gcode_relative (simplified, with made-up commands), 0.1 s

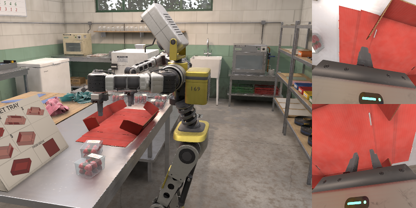R 391 -243 100, 0 1 -100, -2 -100 -1, 34. L 443 96 128, 0 0 -100, 0 -100 0, 0. Base. Camera -241 1460 586, 25 -93 -26, -96 -26 0

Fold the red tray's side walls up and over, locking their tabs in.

T1 G91 G1 X-0.3 Y-25.6 Z3.1 A0.0 B0.1 C0.0 S23.9
T2 G91 G1 X-7.0 Y19.3 Z-2.5 A0.0 B0.0 C0.0 S0.4
